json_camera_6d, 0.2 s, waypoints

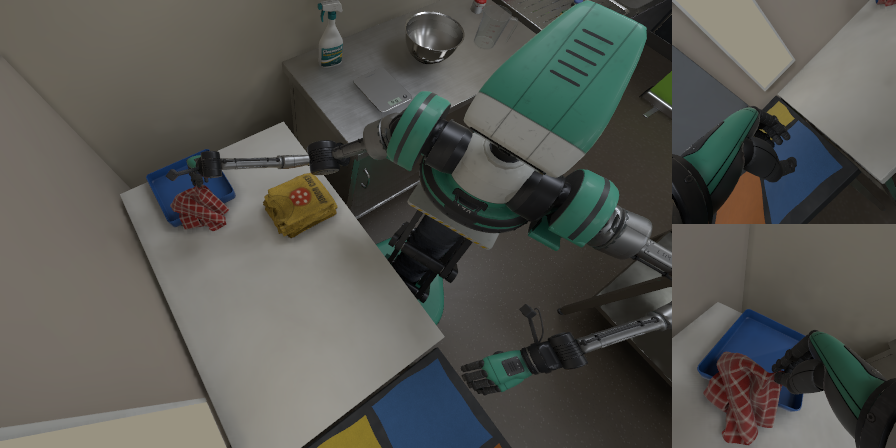R -460 -139 1091, -26 52 81, -51 -79 34, 0, tips 15 39 125, 26 49 125, 4 50 126, -13 47 121, -27 49 109. L 354 374 847, -29 48 83, 91 -13 39, 29, tips 15 -25 124, 21 -68 126, 4 -69 125, -13 -69 122, -27 -70 109. Base. Camera 1916, 5 -43 -90
{"right": {"position": [-0.460, -0.139, 1.091], "rotation": [-0.818, 0.329, -0.472, -0.515, -0.785, 0.344], "gripper": 0.000, "thumb": [0.015, 0.039, 0.125], "index": [0.026, 0.049, 0.125], "middle": [0.004, 0.050, 0.126], "ring": [-0.013, 0.047, 0.121], "little": [-0.027, 0.049, 0.109]}, "left": {"position": [0.354, 0.374, 0.847], "rotation": [-0.300, -0.865, 0.402, 0.909, -0.132, 0.394], "gripper": 0.029, "thumb": [0.015, -0.025, 0.124], "index": [0.021, -0.068, 0.126], "middle": [0.004, -0.069, 0.125], "ring": [-0.013, -0.069, 0.122], "little": [-0.027, -0.070, 0.109]}, "base": [0.000, 0.000, 0.000]}

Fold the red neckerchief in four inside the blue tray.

{"right": {"position": [-0.460, -0.139, 1.087], "rotation": [-0.820, 0.320, -0.475, -0.507, -0.791, 0.342], "gripper": 0.000, "thumb": [0.017, 0.065, 0.114], "index": [0.020, 0.036, 0.120], "middle": [0.005, 0.042, 0.121], "ring": [-0.013, 0.046, 0.121], "little": [-0.027, 0.049, 0.109]}, "left": {"position": [0.354, 0.374, 0.847], "rotation": [-0.300, -0.865, 0.402, 0.909, -0.132, 0.395], "gripper": 0.029, "thumb": [0.015, -0.024, 0.124], "index": [0.021, -0.068, 0.126], "middle": [0.004, -0.069, 0.126], "ring": [-0.013, -0.068, 0.122], "little": [-0.027, -0.070, 0.109]}, "base": [0.000, 0.000, 0.000]}
